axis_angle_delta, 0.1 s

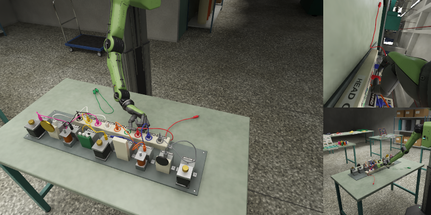R 494 -552 61, 54 -72 -44, 82 55 12, 12, tips 18 28 106, 17 66 108, 6 43 75, -10 40 67. Base. Camera 1018 -974 796, -49 57 -66, 76 65 -1

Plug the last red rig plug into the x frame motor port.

position: -0.5 1.0 0.7; rotation: 0.01 0.00 1.00 1.7; gripper: 1.1; thumb: 0.1 0.0 0.0; index: -0.1 0.0 0.0; middle: 0.0 0.1 0.0; ring: 0.0 0.1 0.1
base: 0.0 0.0 0.0
